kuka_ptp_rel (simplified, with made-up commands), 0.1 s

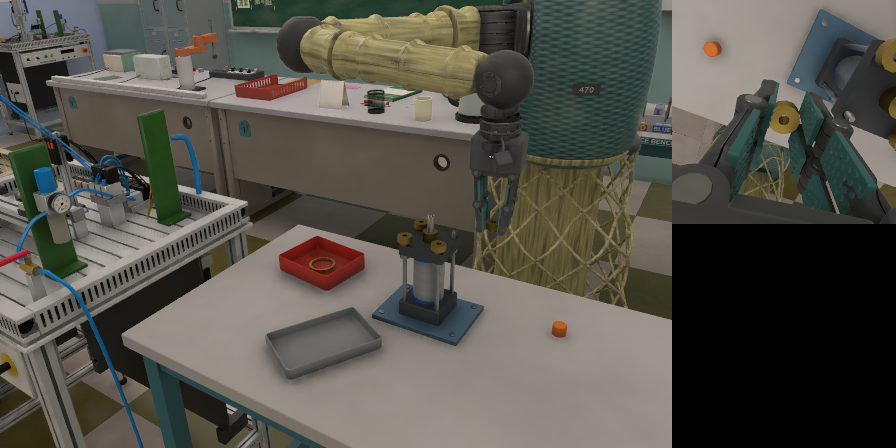R joints 95 52 84 110 -87 -87 -107, 706 -219 199, 0 0 -100, -26 -96 -1, 22. Torso joints 673. Base. Camera 1600 -281 607, -88 -21 -43, -21 98 -5

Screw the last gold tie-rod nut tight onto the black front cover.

PTP_REL {A1 -0.20, A2 0.92, A3 0.91, A4 0.11, A5 0.08, A6 -1.17, A7 -11.04}
GRIP(9.7)
SET_torso({t1 6.2})
